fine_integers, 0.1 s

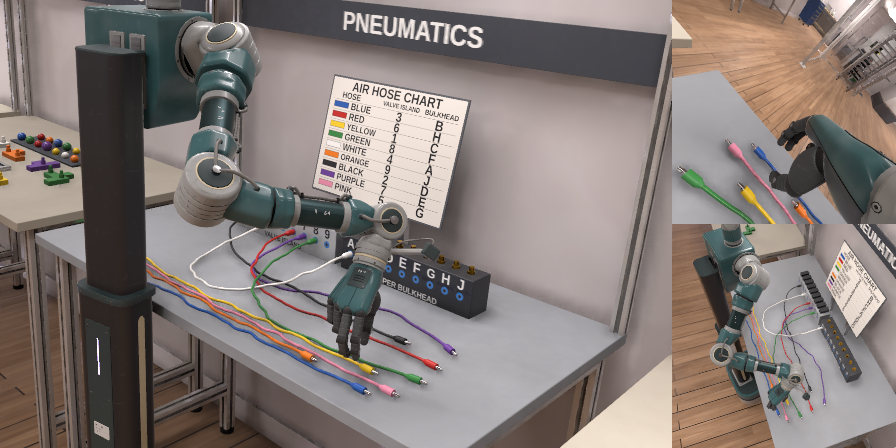R -49 -551 80, 1 2 -100, -99 -10 -1, 40, tips 15 19 124, 24 74 125, 6 74 125, -10 40 66, -21 39 60. Base. Camera -1106 -1118 714, 81 48 -32, 53 -85 6
-4925,-55059,8040,-23212,20912,69,3985,1494,1945,12415,2405,7424,12548,638,7436,12516,-984,3996,6596,-2093,3889,5963,0,0,0

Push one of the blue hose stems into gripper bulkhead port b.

-6341,-56300,5964,-22230,22049,29,3985,1480,1882,12452,2407,7419,12550,640,7467,12487,-997,4012,6503,-2066,3881,5970,3,1,0
